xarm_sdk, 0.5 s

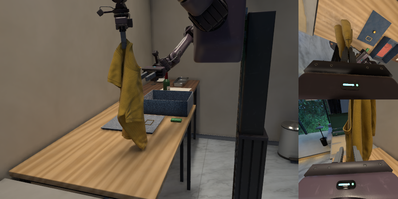R 374 13 1140, 23 96 -15, 97 -23 0, 29. L 440 67 1293, 0 -9 -100, 34 -94 8, 3. Base. Camera 17 1010 1333, 31 -91 -27, -95 -31 -4
right.set_servo_cartesian([374.1, 13.4, 1139.5, 179.5, -81.4, 77.4])
right.set_gripper_position(228)
left.set_servo_cartesian([439.8, 66.6, 1292.6, 175.3, 1.5, 19.9])
left.set_gripper_position(20)
base.move(0.0, 0.0, 0.0)

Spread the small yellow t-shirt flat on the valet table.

right.set_servo_cartesian([381.5, 44.9, 1134.3, 180.6, -81.5, 76.2])
left.set_servo_cartesian([440.2, 66.9, 1292.6, 175.3, 1.6, 20.0])
left.set_gripper_position(1)
base.move(0.0, -0.1, 0.0)
